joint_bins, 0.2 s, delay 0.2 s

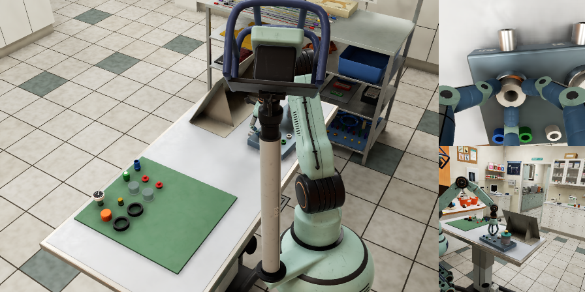R joints 16 27 99 2 47 84, 475 -142 62, -1 0 -100, -20 -98 0, 27, tips 0 -22 145, 18 10 146, -20 11 146. Torso joints 282. Base. Camera -721 733 1225, 67 -37 -64, -49 -87 0

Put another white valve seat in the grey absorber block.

128 126 127 128 131 128 65 128 125 128 131 129 128 125 130 128 128 128 128 128
